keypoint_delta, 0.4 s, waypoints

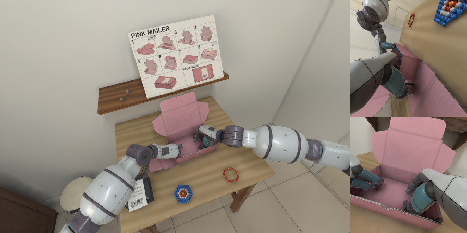R 55 748 508, -38 93 -1, -31 -12 95, 24, tips 24 39 152, 30 84 154, 6 83 152. L -103 745 471, -5 80 60, -99 2 -11, 28, tips 21 -34 153, 29 -82 154, 6 -84 155. Base. Camera 1551, -8 71 70, 99 11 0

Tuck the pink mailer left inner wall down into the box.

R501522496500501494496499508t498493501i500499500m500501502 L499503503491502496510501499t500507501i500495501m500499500 B500500499
